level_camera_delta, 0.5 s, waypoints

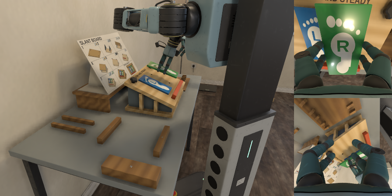R 195 253 1252, -32 90 -28, 66 0 -75, 40, tips 19 -28 131, 19 28 131, -19 28 131, -19 -28 131. L 94 302 1064, -31 95 8, 25 0 97, 84, tips 19 50 131, 19 -50 131, -19 -51 132, -19 50 132. Base. Camera 499, 0 42 91, 100 0 0

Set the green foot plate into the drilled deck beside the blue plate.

R500500499500500500501t500500500i500500500m500501500r500500500 L501535524500509502485t500484500i500524500m500524500r500476500 B500500500
